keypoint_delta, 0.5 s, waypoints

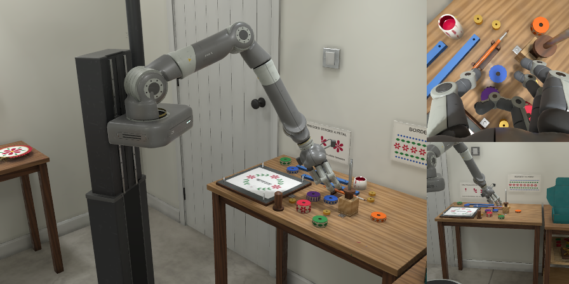R 434 772 1689, 51 86 -8, -15 0 -99, 71, tips 0 -48 176, 30 55 178, 0 46 178, -30 -25 119. Base. Camera 853, -1 33 94, 100 3 0

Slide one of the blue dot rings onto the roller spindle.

R503556497500501504499501495t500500500i500501501m500500500r500500500 B500500500
